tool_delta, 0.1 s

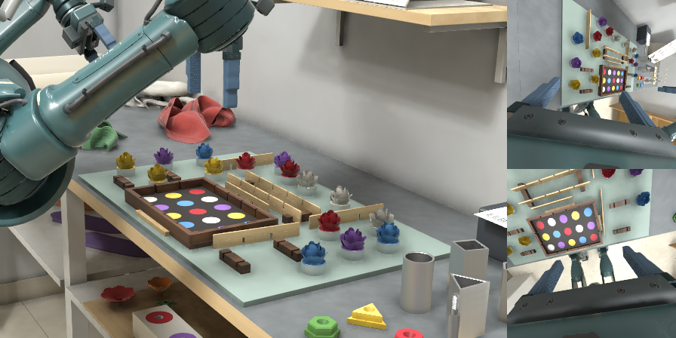R -60 265 1293, 0 100 0, 51 0 -86, 110. L -278 298 1697, 62 71 -35, 26 -60 -76, 110. Base. Camera 514, 1 29 96, 100 -2 0

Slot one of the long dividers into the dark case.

R500500499 L507540549484490521500 B500500500
